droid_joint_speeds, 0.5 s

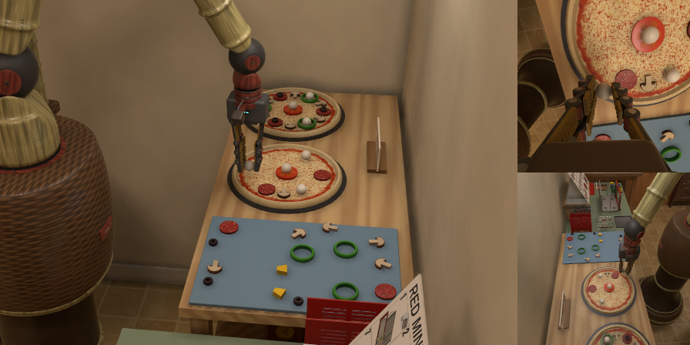R joints -31 17 39 96 -2 27 -58, 472 258 86, 1 -1 -100, 100 0 1, 24. Torso joints 335. Base. Camera 827 -1168 1042, -19 81 -56, 97 22 0

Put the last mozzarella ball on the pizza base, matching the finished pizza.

[-0.19, 0.17, 0.00, -0.15, 0.02, -0.01, -0.12, 0.82, 0.000, 0.000, 0.000, 0.000]
